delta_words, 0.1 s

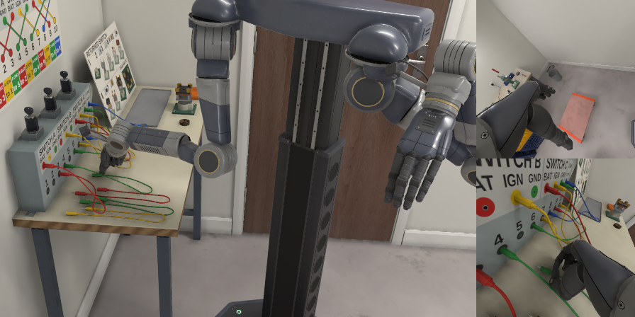R -395 865 1382, -36 93 -3, -9 0 100, 0, tips 18 40 106, 20 50 107, 7 44 70, -10 40 62, -21 39 56. L 321 480 765, 0 100 0, 58 0 81, 96, tips 15 12 123, 21 -106 124, 4 -106 125, -13 -107 122, -28 -104 102. Base. Camera 885, 2 50 87, 100 -5 0

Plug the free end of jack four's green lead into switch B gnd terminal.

R right 1 down 3t501510495i501492494m500500498r500500499l500500499 L right 0 tipaway 0 B500500500
